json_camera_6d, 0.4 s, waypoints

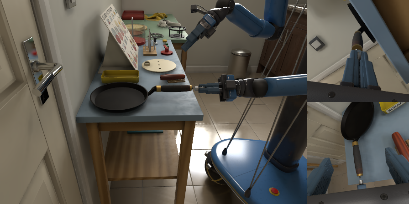R 137 -234 847, -70 71 -8, -5 7 100, 94. L 187 -52 819, -100 1 -4, 2 96 -27, 6. Base. Camera 418, 1 -86 -52
{"right": {"position": [0.137, -0.234, 0.847], "rotation": [-0.715, -0.699, 0.019, -0.046, 0.074, 0.996], "gripper": 0.094}, "left": {"position": [0.187, -0.052, 0.819], "rotation": [-0.038, 0.275, 0.961, 0.022, 0.961, -0.274], "gripper": 0.006}, "base": [0.000, 0.000, 0.000]}

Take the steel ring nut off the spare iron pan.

{"right": {"position": [0.137, -0.234, 0.847], "rotation": [-0.715, -0.699, 0.018, -0.046, 0.074, 0.996], "gripper": 0.094}, "left": {"position": [0.201, -0.053, 0.819], "rotation": [-0.029, 0.607, 0.794, 0.032, 0.795, -0.606], "gripper": 0.000}, "base": [0.000, 0.000, 0.001]}
